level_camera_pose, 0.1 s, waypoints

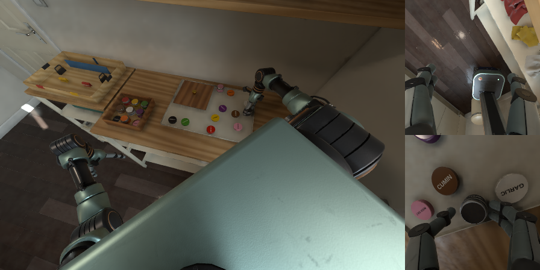R 288 675 548, -8 99 -10, 63 13 77, 61, tips 0 -40 146, 12 38 146, -12 38 146. L -478 678 197, 0 100 0, 82 0 58, 126, tips 0 75 145, 12 -74 147, -12 -74 147. Base. Camera 1574, 0 88 48, 100 0 0
R572669387492599490563513577061t500500500i500500500m500500500 L380670299500600500582500558126t500500500i500500500m500500500 B500500500

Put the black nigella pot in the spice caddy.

R572670387492599490563513577059t500502500i500498500m500498500 L381669299500600500582500558126
